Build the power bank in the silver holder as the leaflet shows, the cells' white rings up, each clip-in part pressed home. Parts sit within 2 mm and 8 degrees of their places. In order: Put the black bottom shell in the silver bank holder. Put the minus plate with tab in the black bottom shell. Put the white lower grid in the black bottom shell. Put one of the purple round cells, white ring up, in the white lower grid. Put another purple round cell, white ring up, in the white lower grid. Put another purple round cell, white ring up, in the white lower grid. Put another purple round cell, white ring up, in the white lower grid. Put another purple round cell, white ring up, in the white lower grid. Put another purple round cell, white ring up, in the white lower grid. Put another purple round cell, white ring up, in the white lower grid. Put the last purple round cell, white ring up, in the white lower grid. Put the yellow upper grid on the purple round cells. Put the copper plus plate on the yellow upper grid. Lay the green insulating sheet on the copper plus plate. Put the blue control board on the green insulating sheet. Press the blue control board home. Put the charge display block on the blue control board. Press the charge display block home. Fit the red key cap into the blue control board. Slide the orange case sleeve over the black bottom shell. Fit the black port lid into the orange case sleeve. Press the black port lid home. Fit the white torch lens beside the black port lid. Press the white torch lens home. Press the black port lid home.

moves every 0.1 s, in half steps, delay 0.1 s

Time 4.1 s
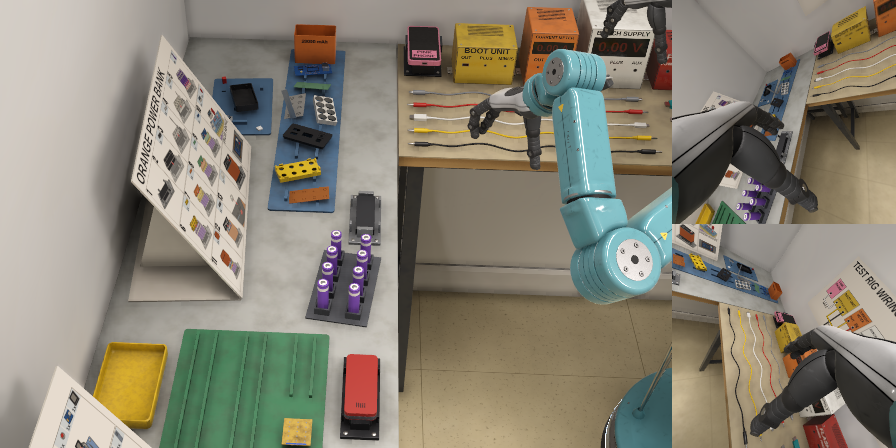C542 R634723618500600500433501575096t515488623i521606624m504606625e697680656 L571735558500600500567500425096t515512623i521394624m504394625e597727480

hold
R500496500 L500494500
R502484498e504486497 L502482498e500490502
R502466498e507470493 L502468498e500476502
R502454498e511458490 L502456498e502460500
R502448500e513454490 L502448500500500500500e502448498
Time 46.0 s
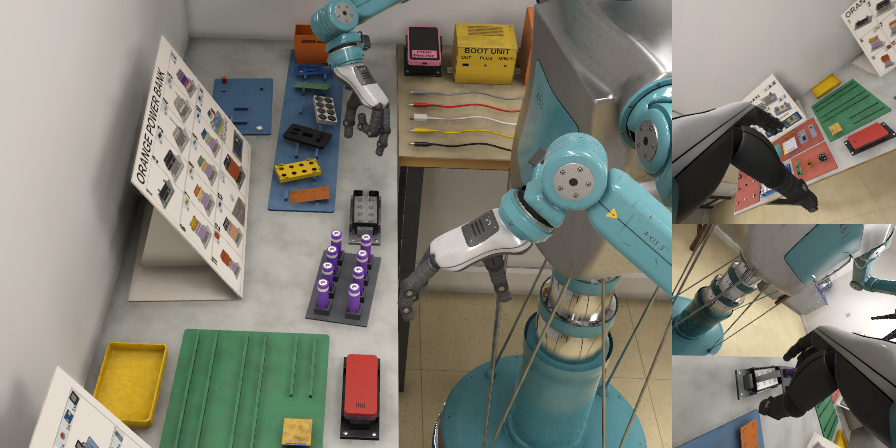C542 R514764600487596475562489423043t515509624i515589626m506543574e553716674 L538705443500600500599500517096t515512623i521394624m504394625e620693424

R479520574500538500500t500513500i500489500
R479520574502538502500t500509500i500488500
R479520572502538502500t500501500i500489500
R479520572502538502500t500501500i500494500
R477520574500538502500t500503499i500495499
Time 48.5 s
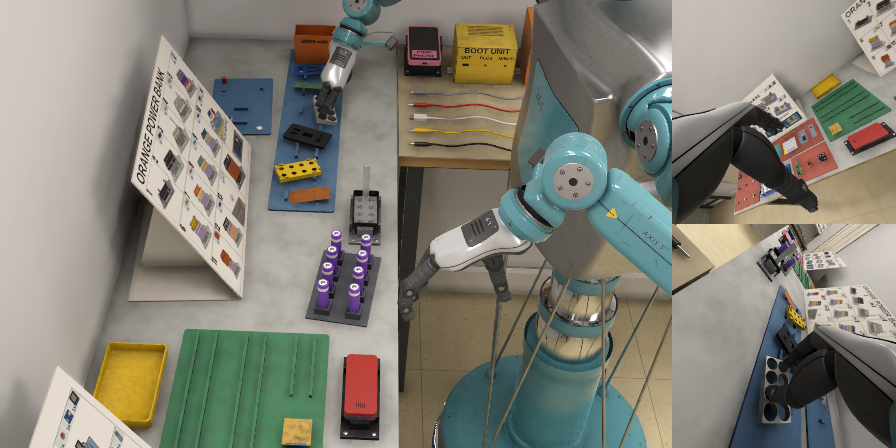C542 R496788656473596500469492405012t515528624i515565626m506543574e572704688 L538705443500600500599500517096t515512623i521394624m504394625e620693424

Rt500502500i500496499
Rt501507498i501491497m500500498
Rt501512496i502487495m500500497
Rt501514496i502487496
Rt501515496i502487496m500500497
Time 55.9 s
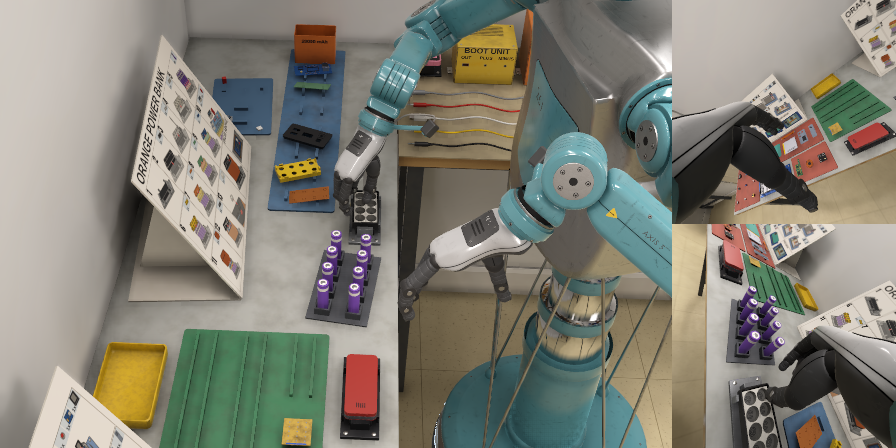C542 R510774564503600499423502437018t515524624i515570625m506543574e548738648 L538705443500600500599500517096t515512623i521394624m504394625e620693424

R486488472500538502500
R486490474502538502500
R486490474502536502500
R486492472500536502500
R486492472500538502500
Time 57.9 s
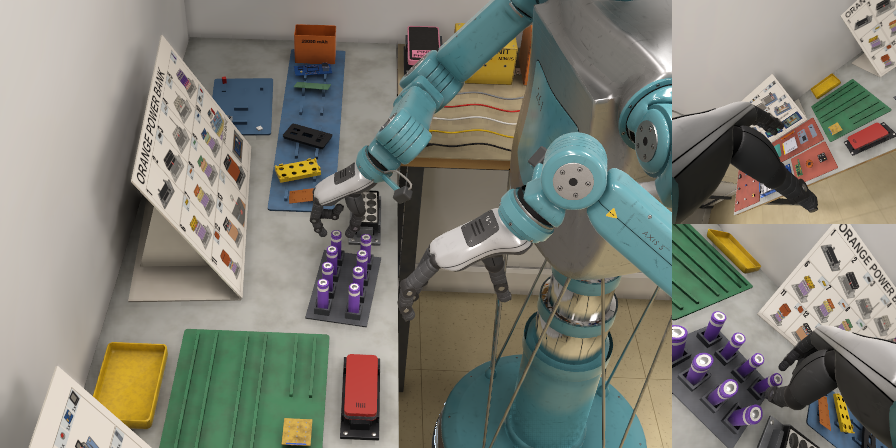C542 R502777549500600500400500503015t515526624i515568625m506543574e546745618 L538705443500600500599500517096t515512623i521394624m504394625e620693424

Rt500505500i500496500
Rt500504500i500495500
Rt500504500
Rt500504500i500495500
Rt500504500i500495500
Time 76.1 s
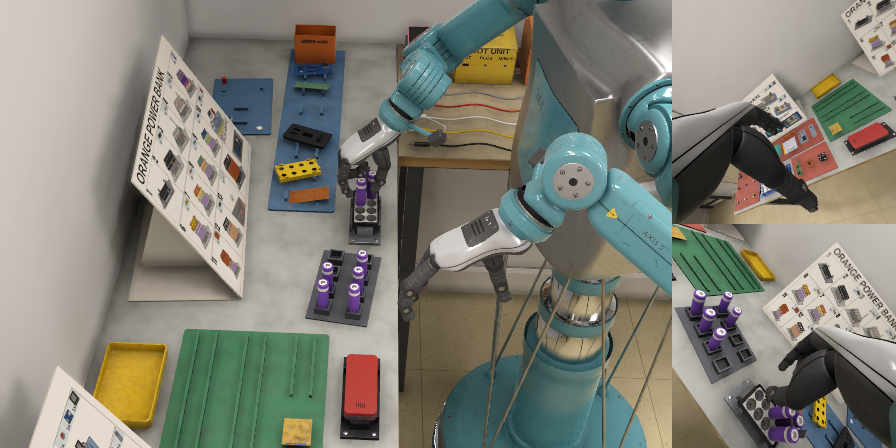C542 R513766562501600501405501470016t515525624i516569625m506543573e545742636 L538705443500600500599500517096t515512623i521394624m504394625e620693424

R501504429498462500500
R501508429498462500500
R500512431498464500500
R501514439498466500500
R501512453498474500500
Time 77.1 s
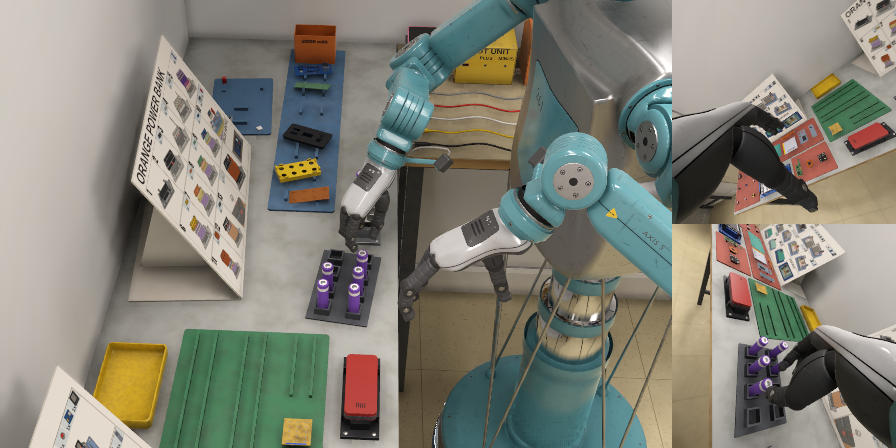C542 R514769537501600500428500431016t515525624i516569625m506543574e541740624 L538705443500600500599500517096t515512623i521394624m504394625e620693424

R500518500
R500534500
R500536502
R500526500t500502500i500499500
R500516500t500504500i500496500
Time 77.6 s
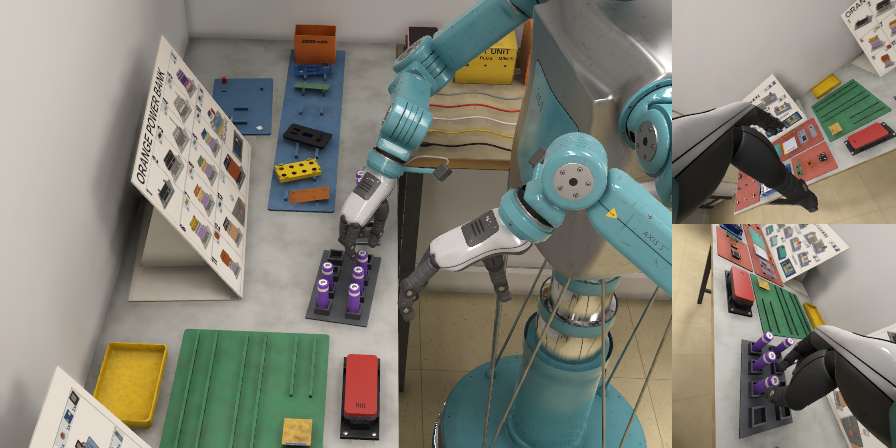C542 R513775537501600500428500431016t515525624i516569625m506543574e543742625 L538705443500600500599500517096t515512623i521394624m504394625e620693424

R500508500
Rt499504500i499496500
Rt500503500i500496500
Rt500503500i500496500
Rt500503500i500496500
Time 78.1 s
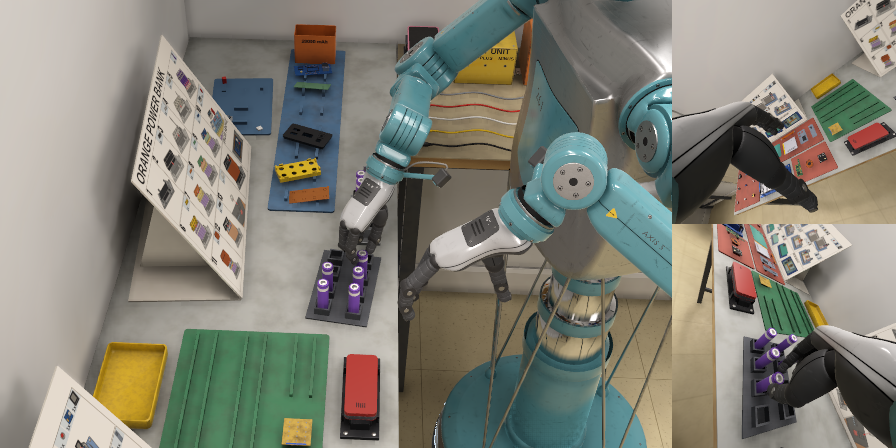C542 R513777537501600500428500431009t515530624i516564625m506543574e543743625 L538705443500600500599500517096t515512623i521394624m504394625e620693424

Rt500503500i500496500
R500498500t500499500i500499500
R500488500t501505498i501495498m500501499
R500478500t501511497i502489496m500500497e488488500
R500470502t501516495i502486495
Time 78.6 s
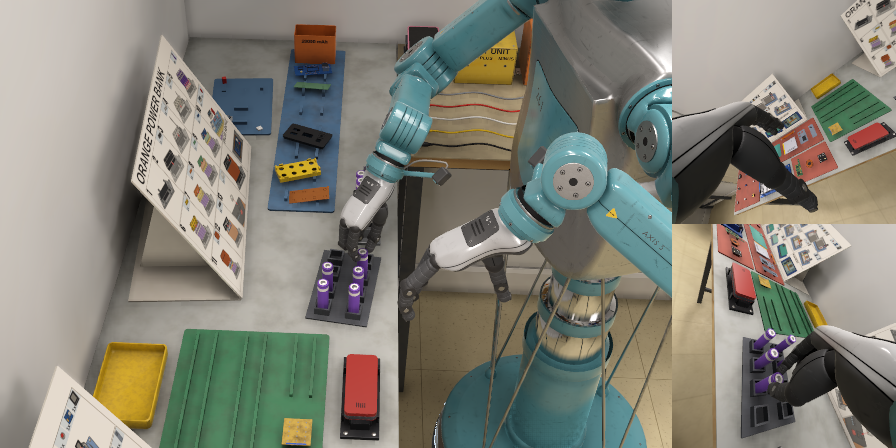C542 R513774537501600500428500431005t515532624i516560625m506544573e542742625 L538705443500600500599500517096t515512623i521394624m504394625e620693424

R502470510t501514496m500500497
R507474531t501514496m500500497
R511480557m500500497
R514480581m500500497
R516480593m500500497
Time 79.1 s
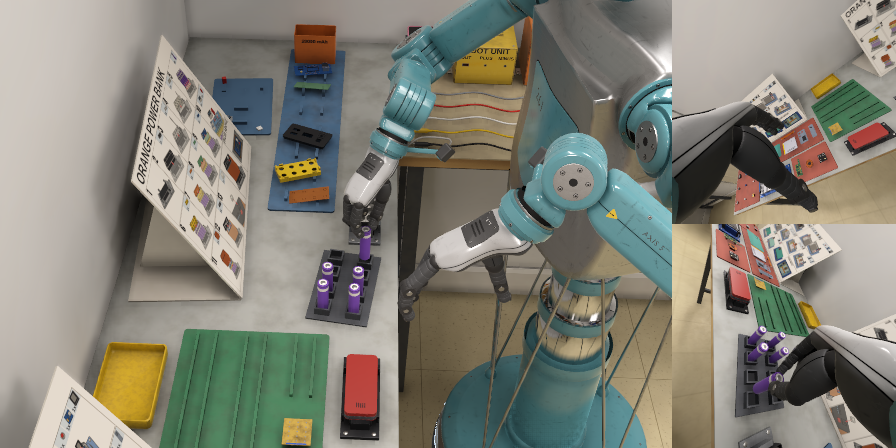C542 R516768548500600499428500431004t515533624i516560625m506544569e543740635 L538705443500600500599500517096t515512623i521394624m504394625e620693424

R517484597
R517490597m500500497
R516498591
R510506579m500500497
R503508558e528468562
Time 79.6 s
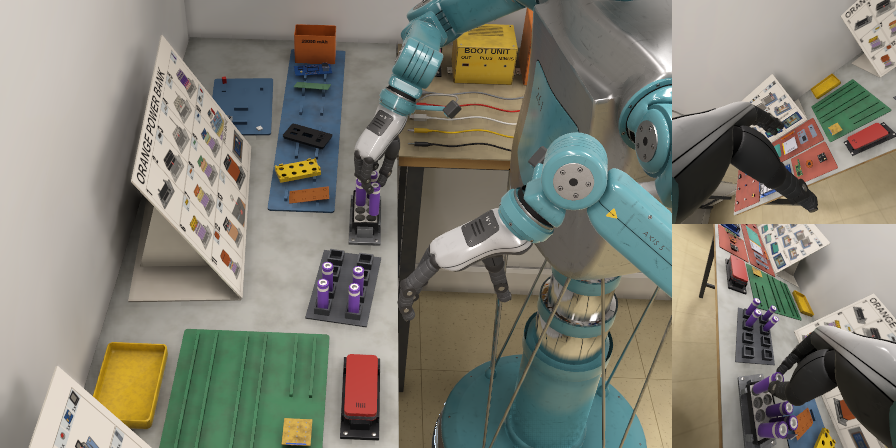C542 R520766573500600499428500431004t515533624i516560625m506544565e552733660 L538705443500600500599500517096t515512623i521394624m504394625e620693424

R496508539
R495506519m500501499
hold
hold
hold
R497508505
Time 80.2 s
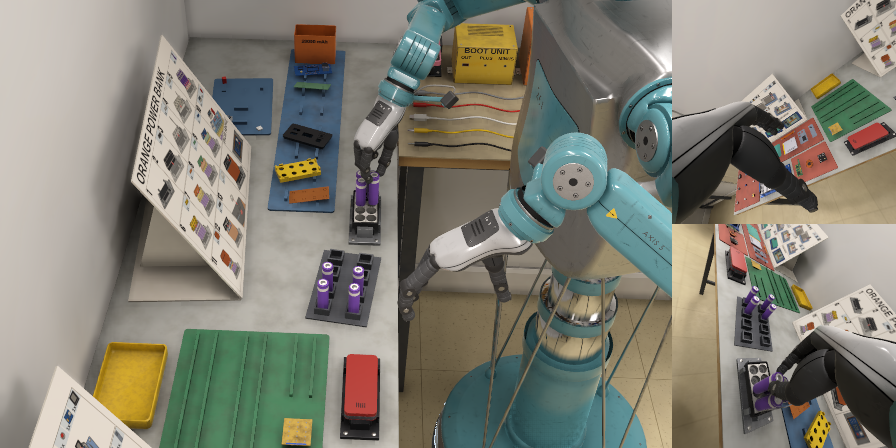C542 R519767578501600500428500431005t515533624i516560625m506545563e554730665 L538705443500600500599500517096t515512623i521394624m504394625e620693424

R495516509
R495520509
R498518502
R500512500
hold
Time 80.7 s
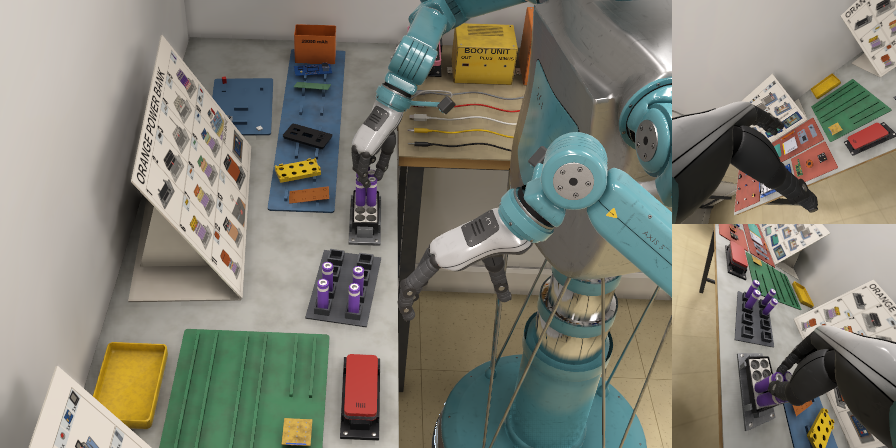C542 R518771579501600500428500431005t515533624i516560625m506545563e556730666 L538705443500600500599500517096t515512623i521394624m504394625e620693424

hold
Rt501510497i502490497
R500502500t500503499i500497499
Rt500499500i500501500
Rt500499500
Rt500498500i500502500
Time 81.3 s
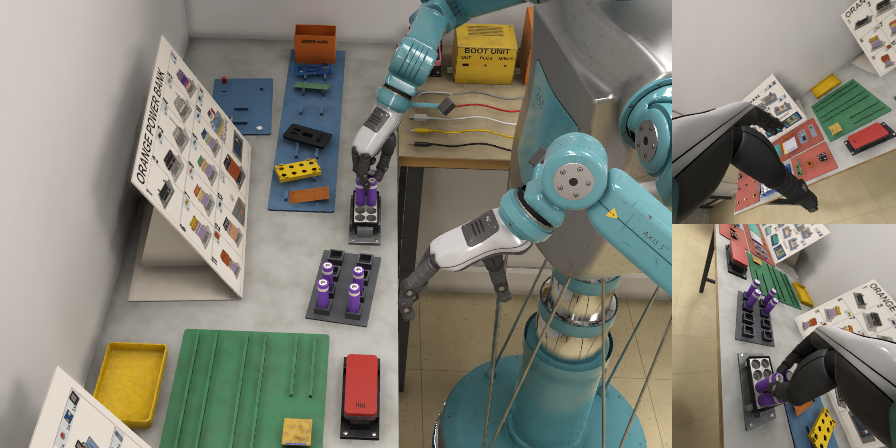C542 R518771579500600500428500431007t515531624i516562625m506545563e556731666 L538705443500600500599500517096t515512623i521394624m504394625e620693424

R500498500t500498500i500502500
R500486500t500497500i500503500
R500474498
R496472488500506500500t500496500i500504500m500499504
R490476473500512500500t500496500i499504500m500500506
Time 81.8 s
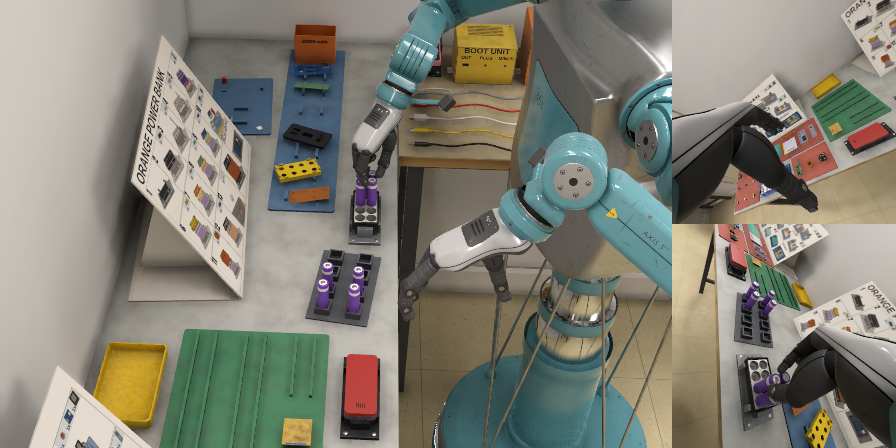C542 R518768579500600500427500431012t515528624i516565625m506545563e554730665 L538705443500600500599500517096t515512623i521394624m504394625e620693424

R480484450500522500500m500500506
R473492431500530500500m500500502
R469494420500536500500i500501500m500500502
R467494416500538500500m500500502
R467496414500538502500
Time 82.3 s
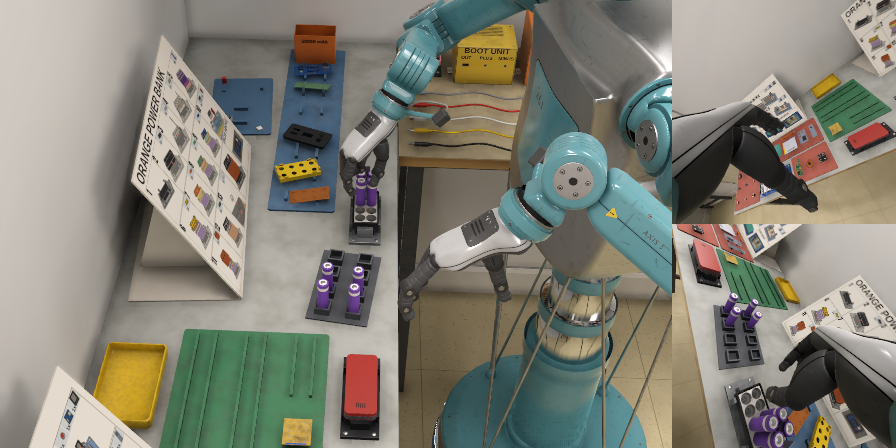C542 R512765563501600499413501452017t515525624i515569625m506544569e545739641 L538705443500600500599500517096t515512623i521394624m504394625e620693424

R467500416500538502500m500500502
R469506416500538502500m500500502e480502386
R469510416500538502500m500500502e485494389
R469514420500538502500m500500502
R470518426500534502500m500500502
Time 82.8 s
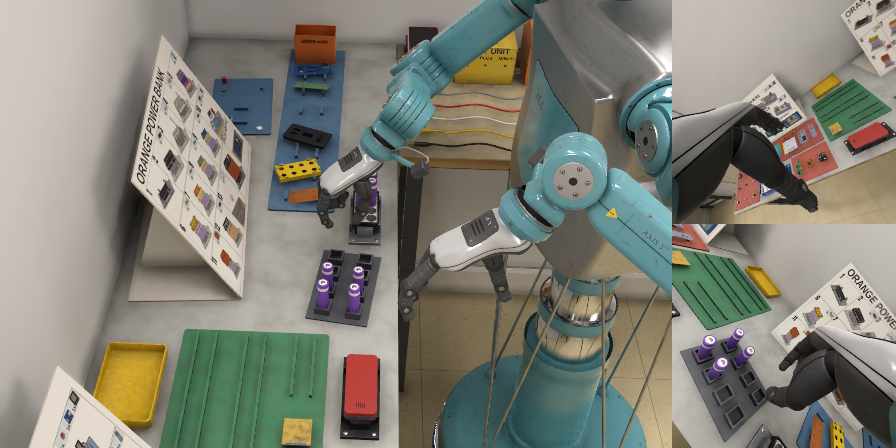C542 R503766540501600500401501485017t515525624i515570625m507544572e541740610 L538705443500600500599500517096t515512623i521394624m504394625e620693424

R477516443500524502500
R484512464500516502500e497484456
R491508483e493488483
R497504496498502500500e497494496
R500500500
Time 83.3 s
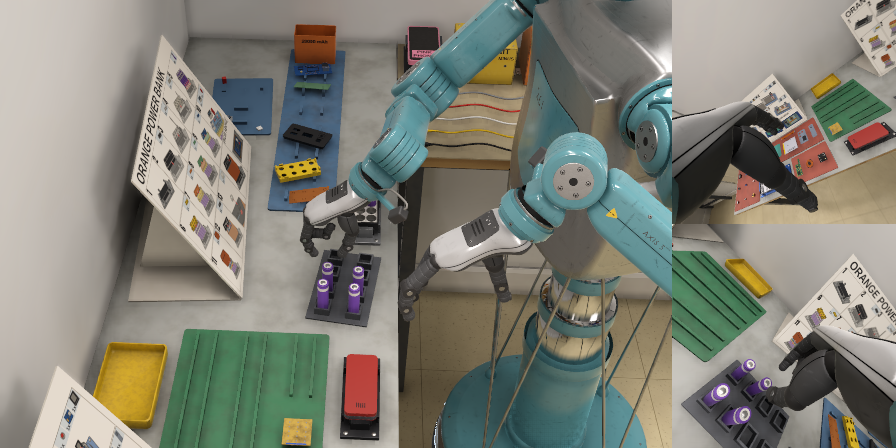C542 R499769529500600501400500502017t515525624i515570625m507544574e540737599 L538705443500600500599500517096t515512623i521394624m504394625e620693424

hold
R500504500500500500500
R498518500e495500507
R498534502e492498511
R500534502500500498500e496500511
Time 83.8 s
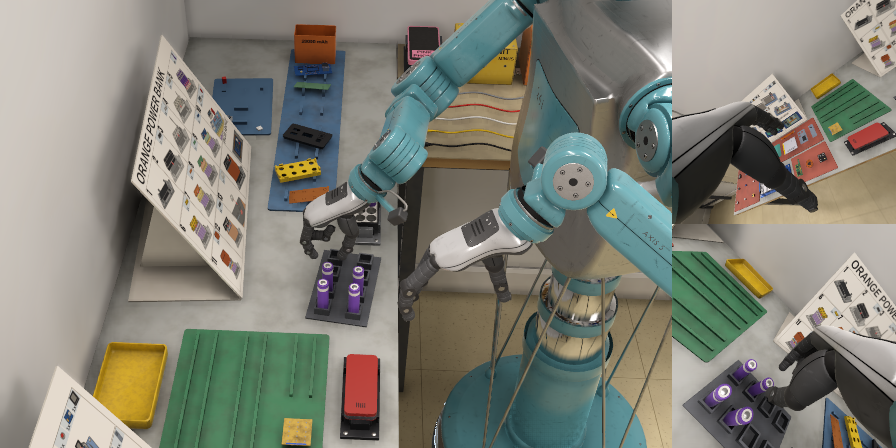C542 R499771529500600500400500502017t515525624i515570625m507544574e540737599 L538705443500600500599500517096t515512623i521394624m504394625e620693424

R500526500t500502500i500498500
R500516500t500504500i500496500
R500508500
Rt500503500i500496500
Rt500503500i500496500
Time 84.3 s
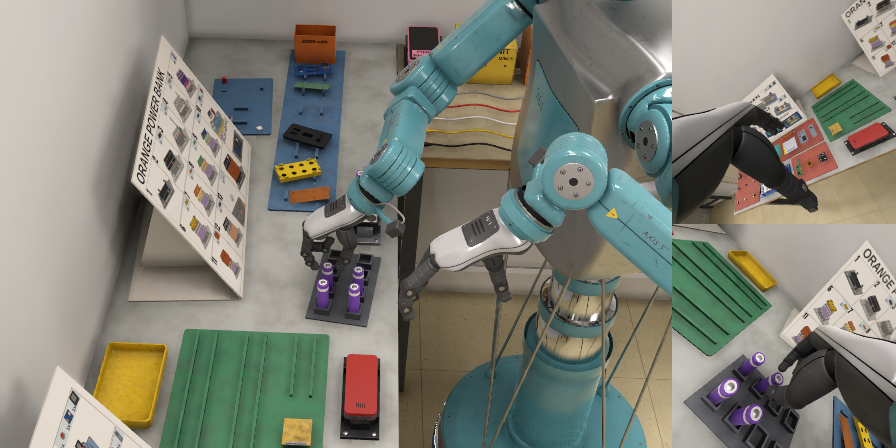C542 R499777530501600500400501502012t515528624i515566625m507544574e540737601 L538705443500600500599500517096t515512623i521394624m504394625e620693424

Rt500503500i500496500
Rt500503500i500496500
Rt500503500i500496500
R500498500t500503500i500495500
R500488500t500502499i500497499
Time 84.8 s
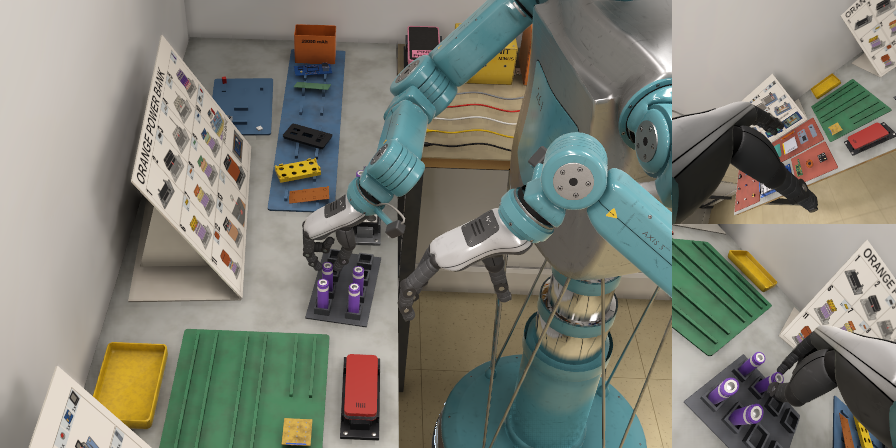C542 R499777530501600500400501502007t515531624i515562626m507544574e540737601 L538705443500600500599500517096t515512623i521394624m504394625e620693424

R500476502t501507498i502492497m500500498
R503470506t501513496i502487495m500500497
R506472513t501515495i502487495
R516474538i502487495m500500497
R526476565m500500497
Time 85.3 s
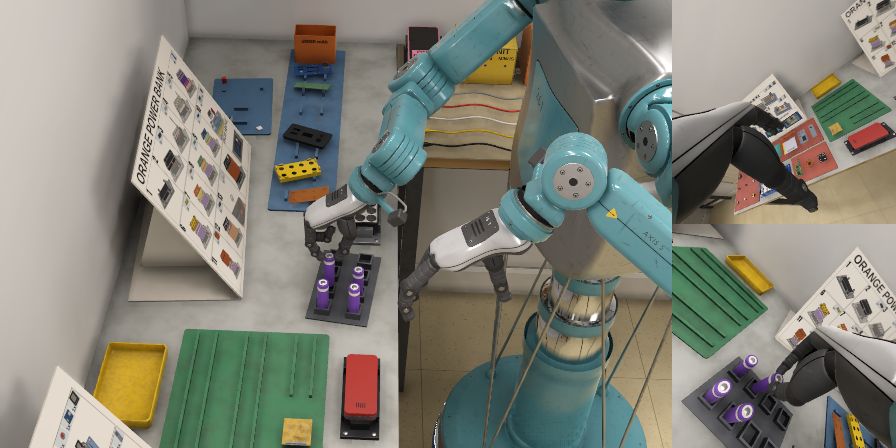C542 R500770532501600499400501502005t515532624i516560625m507544571e539737604 L538705443500600500599500517096t515512623i521394624m504394625e620693424

R533480586m500500497e502514581
R539480595m500500497e506512588
R542486599e512512591
R539492597t502514496m500500497e518510592
R537500594e524506589
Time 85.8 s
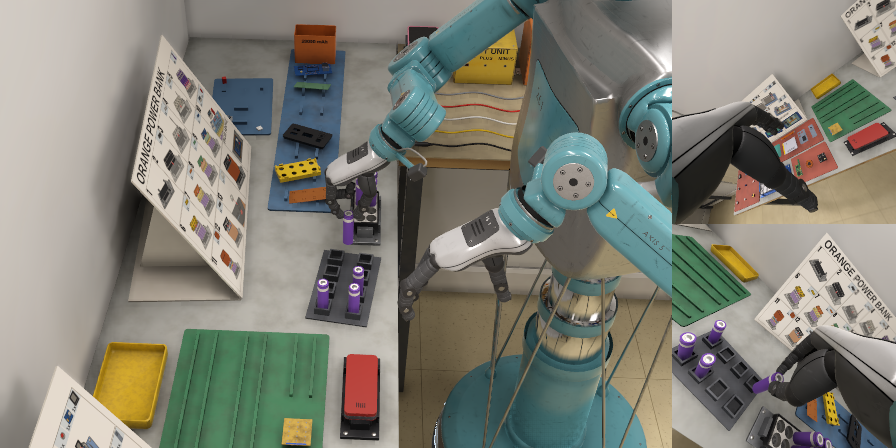C542 R509765555500600499400500502005t515532623i516560625m507544567e541740627 L538705443500600500599500517096t515512623i521394624m504394625e620693424

R532506586m500500497e527502585
R516510564
R500510542
R495508521m500501498
hold
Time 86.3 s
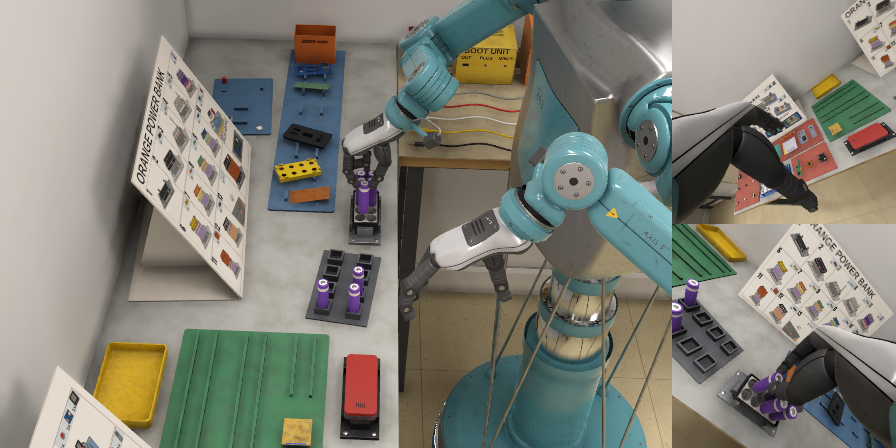C542 R514767573501600499400501502005t515532624i516560625m507544564e547740642 L538705443500600500599500517096t515512623i521394624m504394625e620693424

hold
hold
R497506505502500500500
R493514509
R495520507502500500500
R498520502
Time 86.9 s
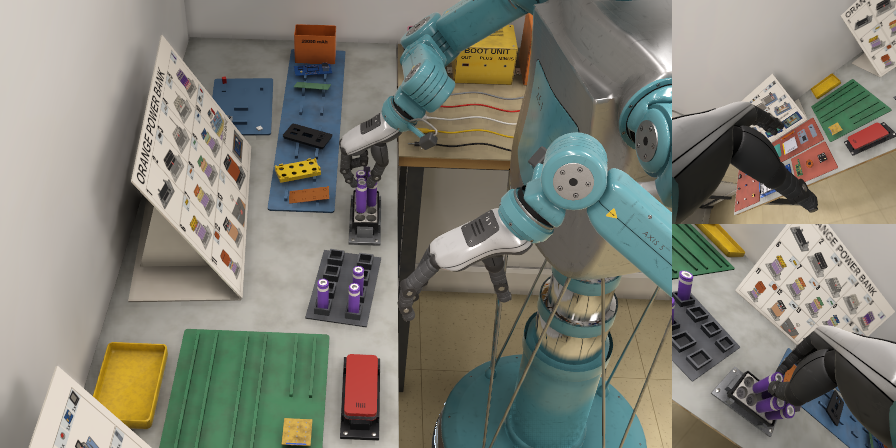C542 R513769574501600501400501502005t515532624i516560625m507545562e547740643 L538705443500600500599500517096t515512623i521394624m504394625e620693424

R500512500
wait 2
R500502500t501511497i501490497
Rt500504499i500497499
Rt500499500i500501500
Rt500499500i500501500
Rt500498500i500501500
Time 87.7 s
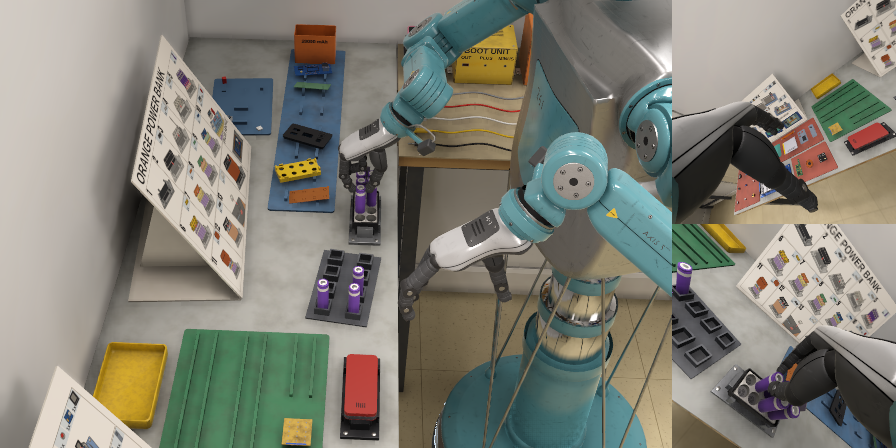C542 R513772574501600501400501502008t515531624i515562625m507545562e548741644 L538705443500600500599500517096t515512623i521394624m504394625e620693424

R500500500t500498500i500502500
R500488500t500497500i500503500
R500474498t500498500i500502500
R500470490500496500500t500496500i500505500m500500502
R501476478500488500500m500499506
R499486454500478500500t500497500i500504500m499500507
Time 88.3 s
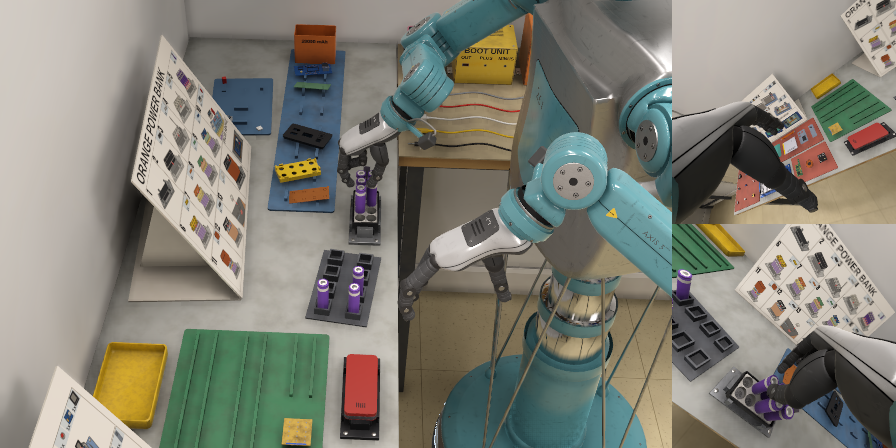C542 R513767573501600501400501500014t515527624i515566625m507545563e546740642 L538705443500600500599500517096t515512623i521394624m504394625e620693424

R498492436500468500500m499500506e474490465
R498496423500464500500m500500503
R498496421498462500500m500500502
R498498419498462500500m500500502
R498502419498460500500m500500502
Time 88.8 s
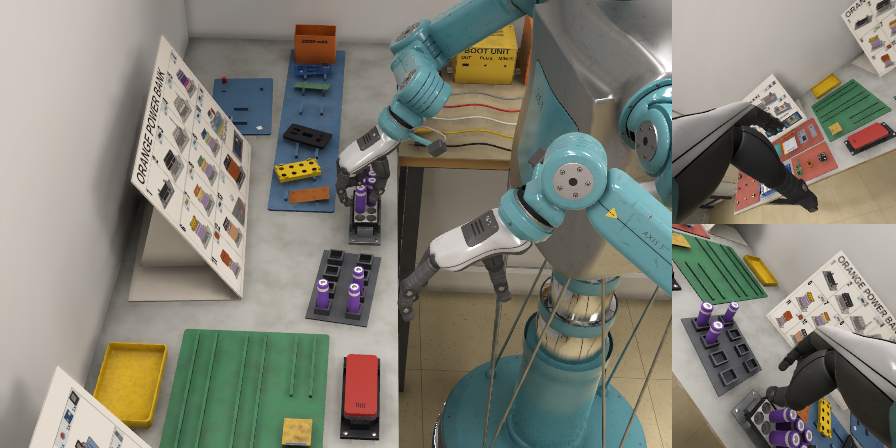C542 R512765557501600501404501473017t515525624i516569625m506544570e541738633 L538705443500600500599500517096t515512623i521394624m504394625e620693424

R498506421498460500500m500500502
R498508421498462500500m500500502
R499514425498464500500e486488460
R498516432498466500500e486488464
R498514448498474500500m500499501e493492471
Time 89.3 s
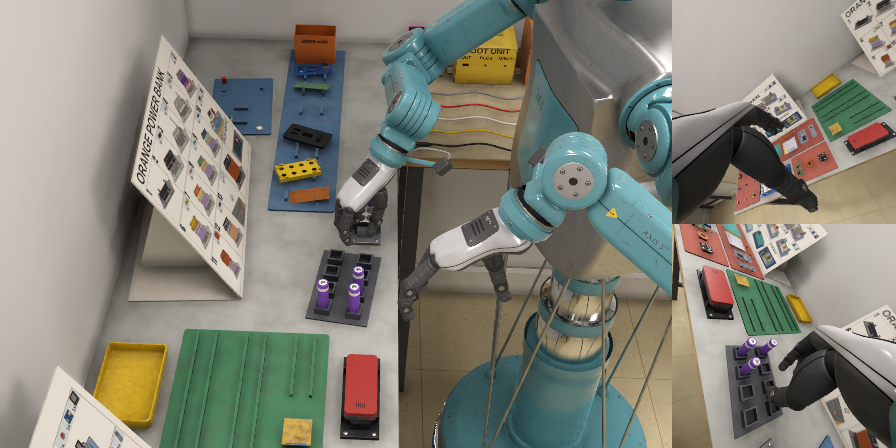C542 R512768534500600501421501439017t515525624i516569625m506544573e536735619 L538705443500600500599500517096t515512623i521394624m504394625e620693424

R498510464498484500500e497496480
R502506484498492500500
hold
hold
R498500500
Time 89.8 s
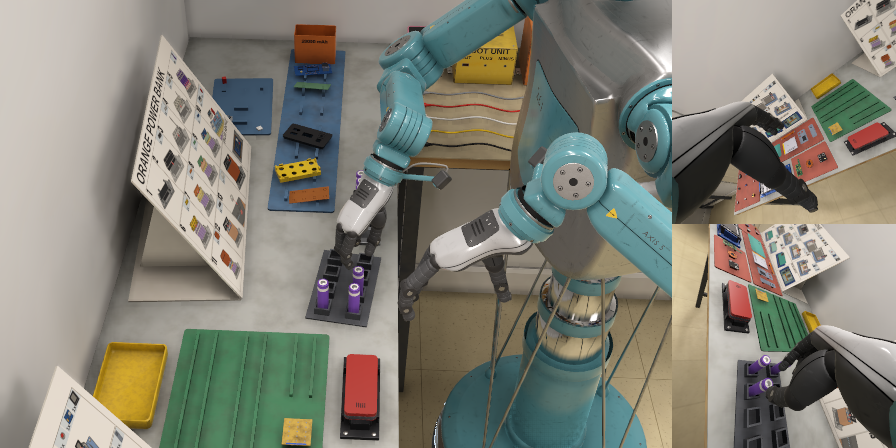C542 R512769527500600500428500431016t515525624i516569625m506543574e535734616 L538705443500600500599500517096t515512623i521394624m504394625e620693424

hold
R500510500
R500526500
R500536500
R500532502
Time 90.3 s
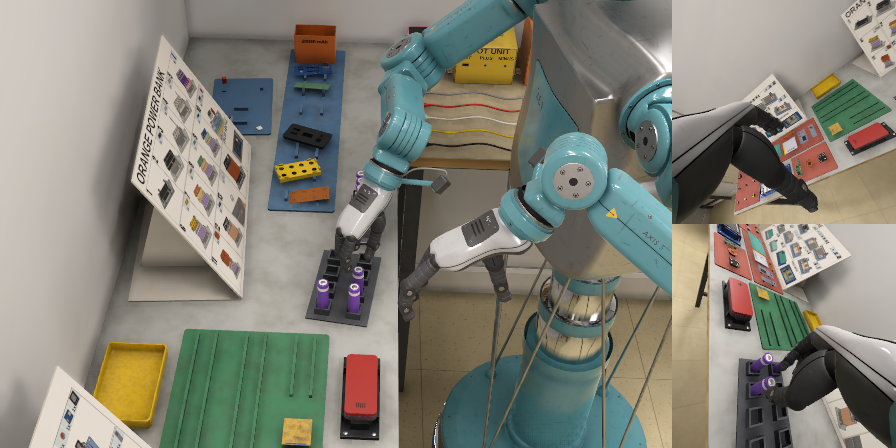C542 R512773527500600500428500431016t515525624i516569625m506543574e536735616 L538705443500600500599500517096t515512623i521394624m504394625e620693424

R500520500t500503500i499496500
R500512500
Rt500503500i500496500
Rt500503500i500496500
Ri500496500
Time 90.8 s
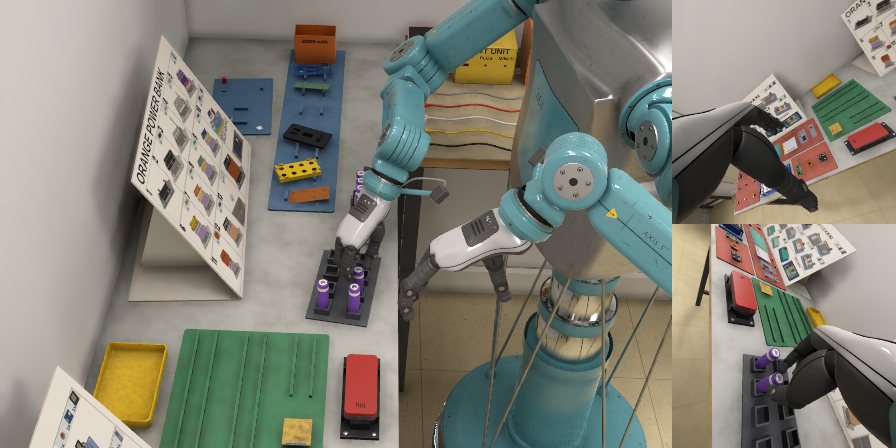C542 R512777527500600500428500431011t515528624i515565625m506543574e538737617 L538705443500600500599500517096t515512623i521394624m504394625e620693424

Rt500503500i500496500
Rt500503500i501495500
Ri501495500
R500494500t500499500i500499500
R500482500t500504499i500495498
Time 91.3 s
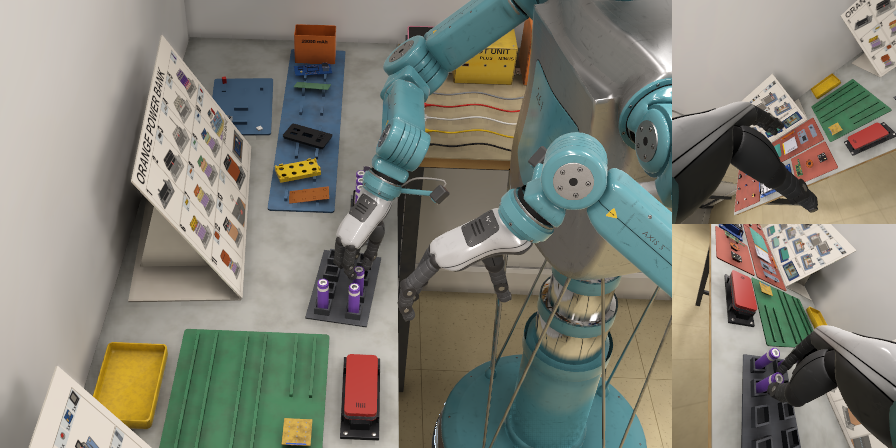C542 R512776527500600500428500431007t515530624i516561626m506543574e538737617 L538705443500600500599500517096t515512623i521394624m504394625e620693424

R501472504t501511497i501490496m500500497
R501470508t502516495i503486495
R504472528i502488496m500500497
R511474555i502487496m500500497
R516478580t501514496m500500497
